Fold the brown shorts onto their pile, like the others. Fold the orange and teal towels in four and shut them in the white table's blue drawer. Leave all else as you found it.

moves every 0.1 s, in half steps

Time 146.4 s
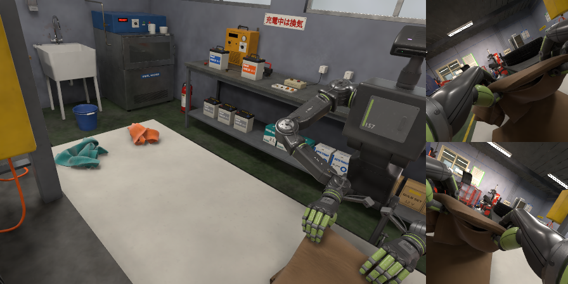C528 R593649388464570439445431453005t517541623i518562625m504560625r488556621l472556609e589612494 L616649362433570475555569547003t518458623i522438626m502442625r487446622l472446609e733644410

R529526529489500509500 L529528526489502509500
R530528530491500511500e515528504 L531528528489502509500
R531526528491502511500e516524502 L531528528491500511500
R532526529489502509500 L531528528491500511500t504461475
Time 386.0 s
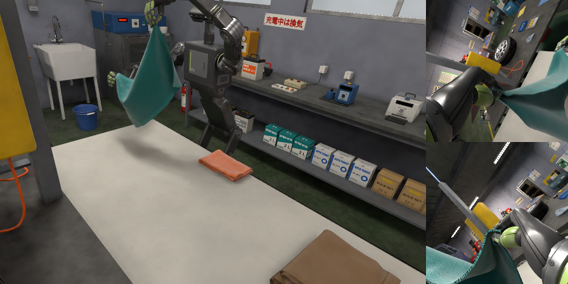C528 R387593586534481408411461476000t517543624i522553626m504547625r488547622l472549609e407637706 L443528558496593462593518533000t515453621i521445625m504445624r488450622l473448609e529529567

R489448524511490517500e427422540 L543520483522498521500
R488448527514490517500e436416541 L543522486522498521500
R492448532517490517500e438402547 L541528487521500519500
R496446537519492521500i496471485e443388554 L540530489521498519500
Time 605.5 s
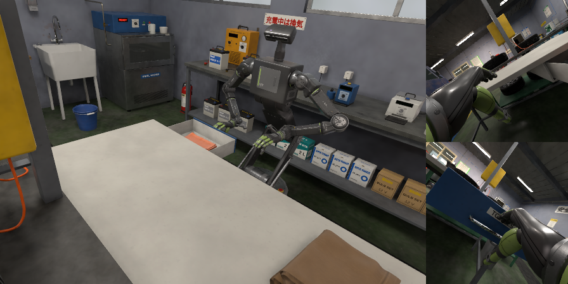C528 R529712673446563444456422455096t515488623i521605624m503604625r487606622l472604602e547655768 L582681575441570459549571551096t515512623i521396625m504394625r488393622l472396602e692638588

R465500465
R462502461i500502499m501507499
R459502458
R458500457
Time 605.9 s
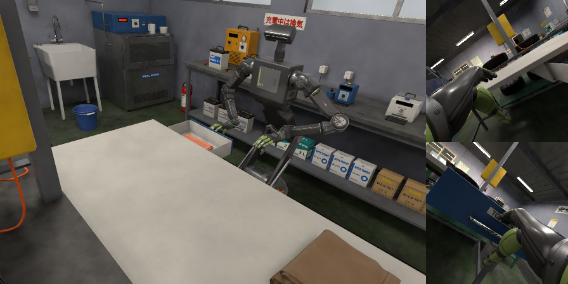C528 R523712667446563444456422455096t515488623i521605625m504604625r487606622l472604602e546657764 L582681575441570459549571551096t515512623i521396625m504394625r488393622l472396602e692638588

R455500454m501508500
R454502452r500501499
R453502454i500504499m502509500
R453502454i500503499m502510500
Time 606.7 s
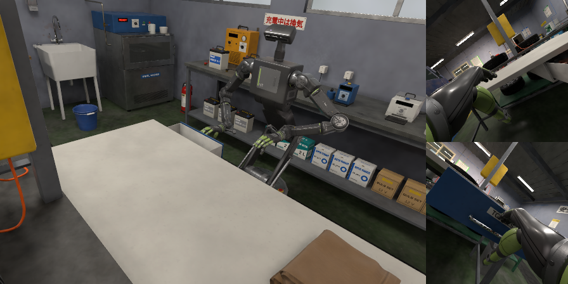C528 R507712650446563444456422456096t515488623i521606624m504605625r487607621l472604602e541662753 L582681575441570459549571551096t515512623i521396625m504394625r488393622l472396602e692638588

R454500452m502510499
R456500451e477506464
R457502453m502511499
R458502454
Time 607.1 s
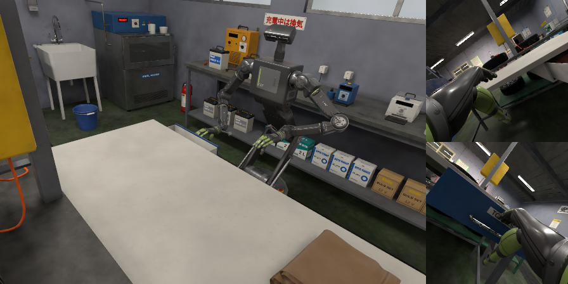C528 R499712642445563444456422456096t515488623i521606624m504606625r487607621l472604602e538664746 L582681575441570459549571551096t515512623i521396625m504394625r488393622l472396602e692638588

R460502456
R460500456m502510498
R462500459m502510498
R465500462
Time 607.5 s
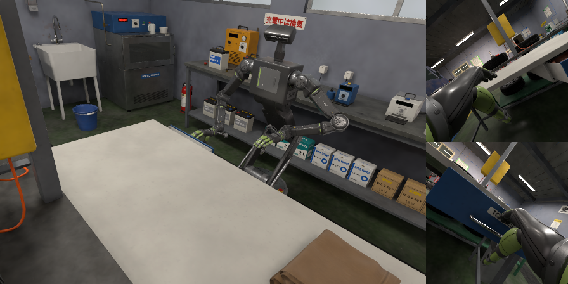C528 R492712635445563444456422456096t515488623i521606624m504606625r487607621l472604602e536665739 L582681575441570459549571551096t515512623i521396625m504394625r488393622l472396602e692638588

R469500463
R472500466
R474502470
R477500473m503510498
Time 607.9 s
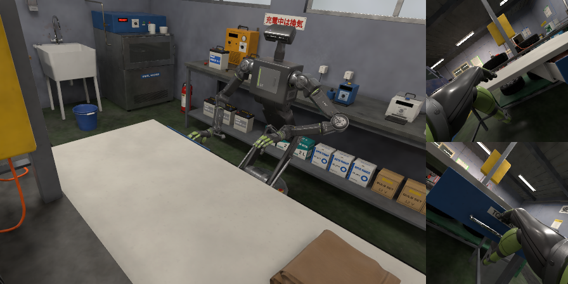C528 R487712630445563444456422456096t515488623i521606624m503606625r487607621l472604602e534665734 L582681575441570459549571551096t515512623i521396625m504394625r488393622l472396602e692638588

R479500476
R481500477
hold
hold
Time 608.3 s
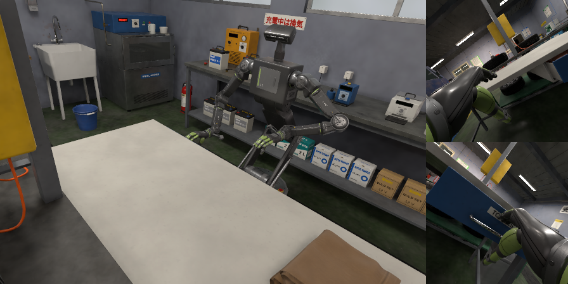C528 R485712628445563444456422456096t515488623i521606624m504606625r487607621l472604602e533665731 L582681575441570459549571551096t515512623i521396625m504394625r488393622l472396602e692638588

hold
R492502488m503511499
R489502483
R486502480
R486500480
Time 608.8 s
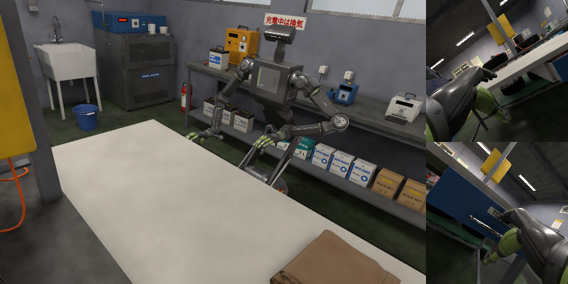C528 R484712627445563444456422456096t515488623i521606624m504607625r487607621l472604602e533665730 L582681575441570459549571551096t515512623i521396625m504394625r488393622l472396602e692638588

R486500480m503510499
R486500480
R488502479m503510499
R488502479
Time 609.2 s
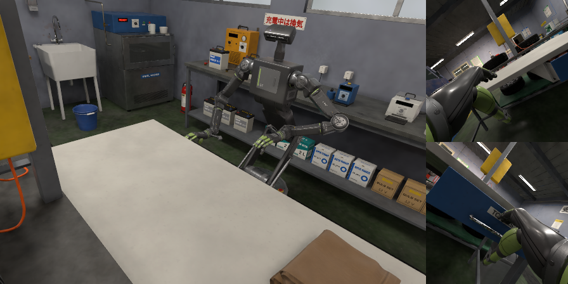C528 R482712625445563444456422456096t515488623i521606624m504607626r487607621l472604602e533665728 L582681575441570459549571551096t515512623i521396625m504394625r488393622l472396602e692638588

R486502480
R486502480m504509498
R488502479
R488500479m503508498
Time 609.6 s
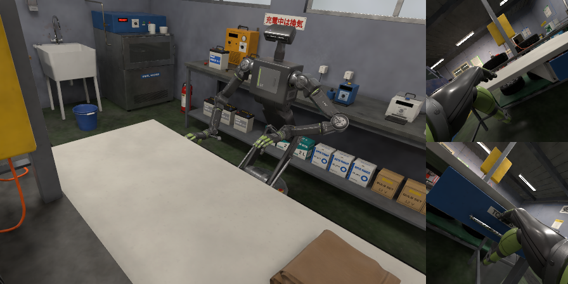C528 R480712623445562444456422456096t515488623i521606624m504608625r487607621l472604602e532665725 L582681575441570459549571551096t515512623i521396625m504394625r488393622l472396602e692638588

R488500479
R486502480
R486502480
R487502482
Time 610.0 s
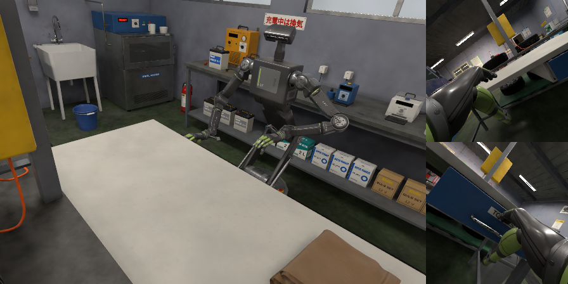C528 R479712621445562444456422456096t515488623i521606624m505606625r487607621l472604602e532665723 L582681575441570459549571551096t515512623i521396625m504394625r488393622l472396602e692638588

R487502482
R486502483m502509499
R487502485
R487502485m501509500
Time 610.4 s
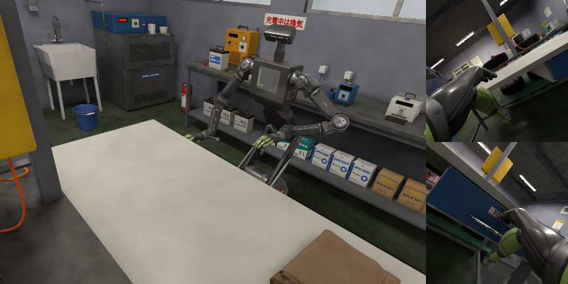C528 R478712620445562444456422456096t515488623i521606624m505606625r487607621l472604602e531665721 L582681575441570459549571551096t515512623i521396625m504394625r488393622l472396602e692638588

R487502485
R488502486
R488502486
R487502485m501508499
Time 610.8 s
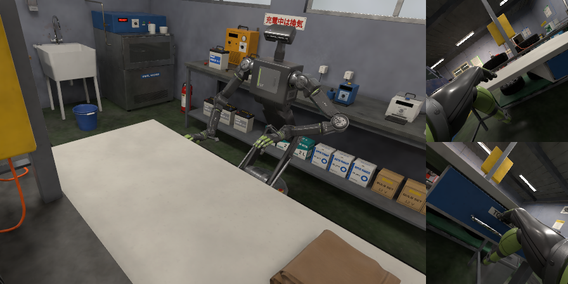C528 R477712618445562444456422456096t515488623i521606624m505607626r487607621l472604602e531665720 L582681575441570459549571551096t515512623i521396625m504394625r488393622l472396602e692638588

R487502485m500508499
R488502486
R486502486
R484502485
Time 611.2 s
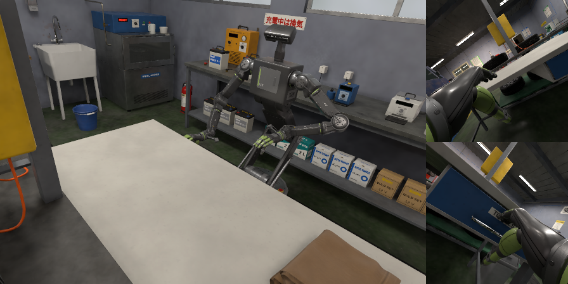C528 R476711618445562444456421456096t515488623i521606624m504605625r487607621l472604602e531664719 L582681575441570459549571551096t515512623i521396625m504394625r488393622l472396602e692638588

R483504483
R482506481m500511499
R496502498502500499500
R497502500502500499500m501513498
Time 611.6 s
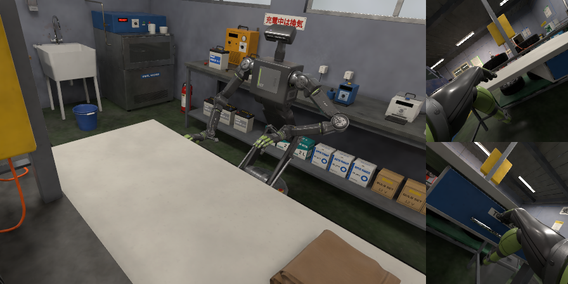C528 R476711618444561443457420457096t515488623i521606624m504606626r487607621l472604602e531664718 L582681575441570459549571551096t515512623i521396625m504394625r488393622l472396602e692638588

hold
hold
Rm500509498
hold
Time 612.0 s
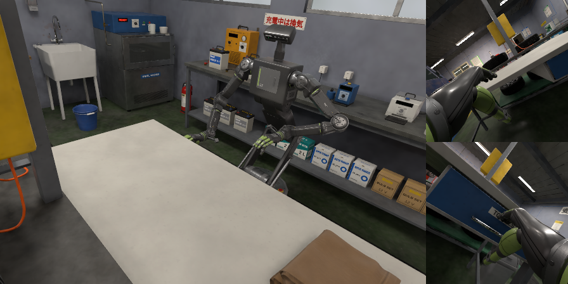C528 R476712618444561444457421457096t515488623i521606624m504608625r487607621l472604602e531665719 L582681574441570459549571551096t515512623i521396625m504394625r488393622l472396602e692638588

R496498495
R504496505m500508498
R514496517503498497500
R526496530m500503499
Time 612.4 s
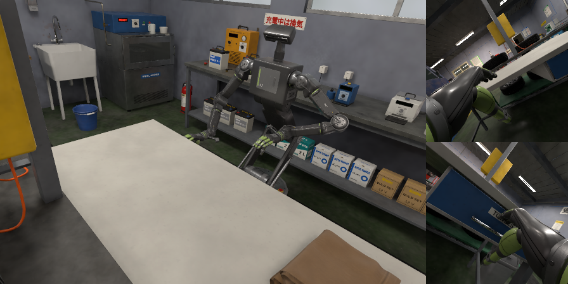C528 R478712619445562444457421456096t515488623i521606624m504615624r487607621l472604602e531665722 L582681574441570459549571551096t515512623i521396625m504394625r488393622l472396602e692638588

R535496541503498497500m500494501
R539492546502498496500m500492502
R542492546502498496500m500493501
R540490547502498496500
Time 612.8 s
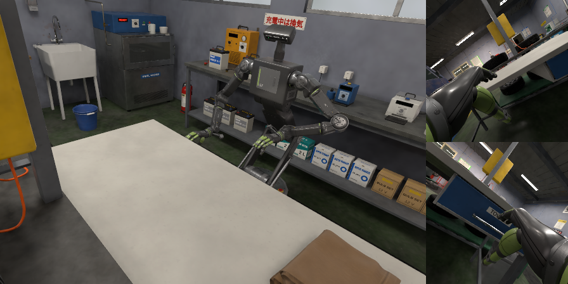C528 R486711629448565444455424454096t515488623i521606624m504608625r487607621l472604602e534665734 L582681574441570459549571551096t515512623i521396625m504394625r488393622l472396602e692638588

R537486547502498496500
R536482548500498494500
R536480548500496494500
R534478550502496496500
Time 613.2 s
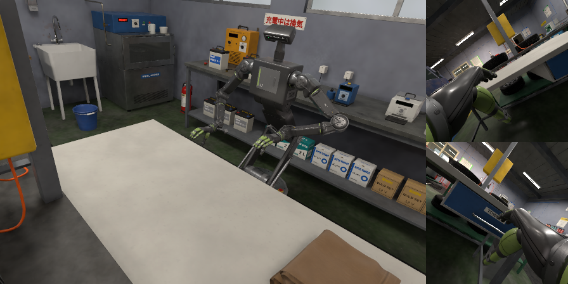C528 R494708638451567444453426452096t515488623i521606624m504606625r487607621l472604602e535661747 L582681574441570459549571551096t515512623i521396625m504394625r488393622l472396602e692638588

R533476548502498496500e494472552
R530474545500498494500
R525476539
R519480531500498497500
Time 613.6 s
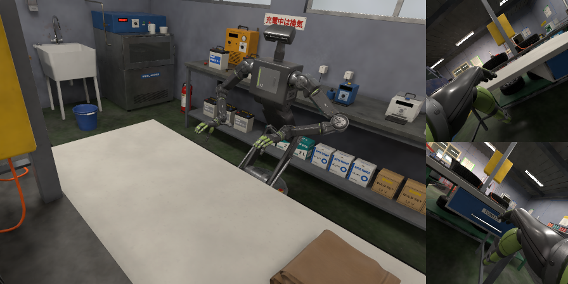C528 R502702649454569444452428450096t515488623i521606624m504606625r487607621l472604602e534655758 L582681575441570459549571551096t515512623i521396625m504394625r488393622l472396602e692638588

R514486522
R506492510
R501496502502500499500
hold
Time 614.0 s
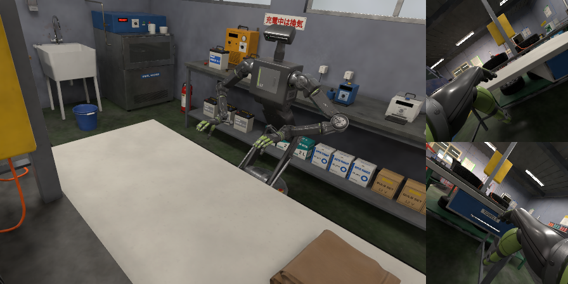C528 R504701652456570444451429449096t515488623i521606624m504606625r487607621l472604602e534653761 L582681575441570459549571551096t515512623i521396625m504394625r488393622l472396602e692638588

R500500500500500500500
hold
hold
hold
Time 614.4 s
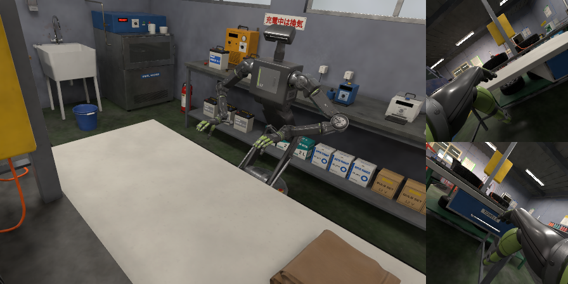C528 R504701652456570444451429449096t515488623i521606624m504606625r487607621l472604602e534653761 L582681574441570459549571551096t515512623i521396625m504394625r488393622l472396602e692638588

hold
hold
hold
hold
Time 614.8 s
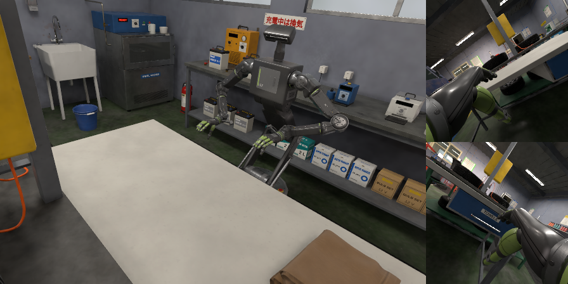C528 R504701652456570444451429449096t515488623i521606624m504606625r487607621l472604602e534653761 L582681574441570459549571551096t515512623i521396625m504394625r488393622l472396602e692638588

hold
hold
hold
hold
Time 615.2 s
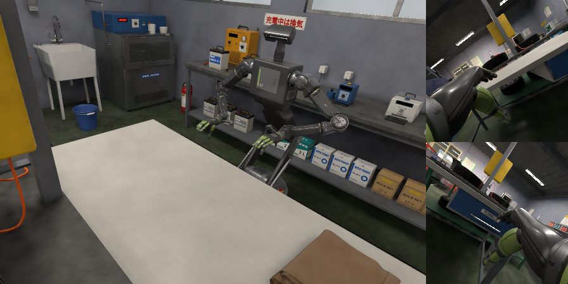C528 R504701652456570444451429449096t515488623i521606624m504606625r487607621l472604602e534653761 L582681574441570459549571551096t515512623i521396625m504394625r488393622l472396602e692638588

done
